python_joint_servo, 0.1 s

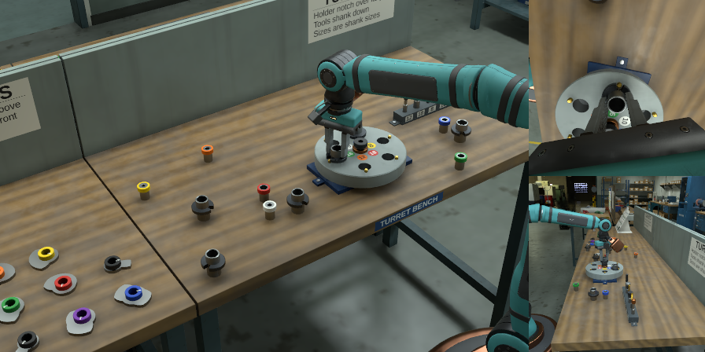R joints -20 -3 105 0 78 81, 590 187 83, 1 0 -100, 88 48 1, 31. Base. Camera -675 1038 1102, 72 -37 -59, -47 -88 -3
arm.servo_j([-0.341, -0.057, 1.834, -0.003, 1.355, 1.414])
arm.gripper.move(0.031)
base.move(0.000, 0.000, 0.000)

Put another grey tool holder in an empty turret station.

arm.servo_j([-0.341, -0.056, 1.845, -0.004, 1.340, 1.415])
arm.gripper.move(0.000)
